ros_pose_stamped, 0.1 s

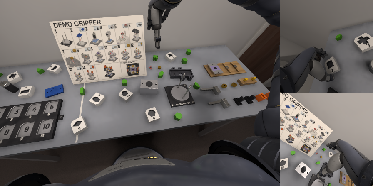R 495 -119 286, 0 0 -100, 100 0 0, 96, tips 15 -12 123, 21 106 124, 4 106 125, -13 107 122, -28 104 102. L 536 748 51, 0 0 -100, -74 -67 0, 72, tips 15 -3 125, 24 -90 126, 6 -90 126, -10 -40 66, -22 -39 59. Base. Camera 119 -11 504, 54 -8 -84, -15 -99 0
right_pose: {position: {x: 0.4948, y: -0.1190, z: 0.2861}, orientation: {x: 0.707, y: 0.707, z: 0.000, w: 0.000}}
right_gripper: {position: 0.0960}
right_thumb: {thumb_x: 0.0149, thumb_y: -0.0120, thumb_z: 0.1231}
right_index: {index_x: 0.0211, index_y: 0.1056, index_z: 0.1242}
right_middle: {middle_x: 0.0039, middle_y: 0.1063, middle_z: 0.1253}
right_ring: {ring_x: -0.0125, ring_y: 0.1067, ring_z: 0.1216}
right_little: {little_x: -0.0281, little_y: 0.1043, little_z: 0.1022}
left_pose: {position: {x: 0.5359, y: 0.7479, z: 0.0510}, orientation: {x: -0.915, y: 0.404, z: -0.001, w: 0.000}}
left_gripper: {position: 0.0719}
left_thumb: {thumb_x: 0.0150, thumb_y: -0.0033, thumb_z: 0.1247}
left_index: {index_x: 0.0235, index_y: -0.0903, index_z: 0.1255}
left_middle: {middle_x: 0.0061, middle_y: -0.0901, middle_z: 0.1257}
left_ring: {ring_x: -0.0100, ring_y: -0.0404, ring_z: 0.0661}
left_little: {little_x: -0.0215, little_y: -0.0395, little_z: 0.0592}
base: {forward: 0.0000, left: 0.0000, turn_left: 0.000}

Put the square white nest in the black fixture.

right_pose: {position: {x: 0.4950, y: -0.1191, z: 0.2859}, orientation: {x: 0.707, y: 0.707, z: 0.000, w: 0.000}}
left_pose: {position: {x: 0.5360, y: 0.7480, z: 0.0460}, orientation: {x: -0.914, y: 0.406, z: 0.000, w: 0.002}}
left_thumb: {thumb_x: 0.0149, thumb_y: -0.0036, thumb_z: 0.1247}
left_index: {index_x: 0.0235, index_y: -0.0908, index_z: 0.1255}
left_middle: {middle_x: 0.0061, middle_y: -0.0906, middle_z: 0.1257}
left_ring: {ring_x: -0.0100, ring_y: -0.0400, ring_z: 0.0662}
left_little: {little_x: -0.0209, little_y: -0.0396, little_z: 0.0592}
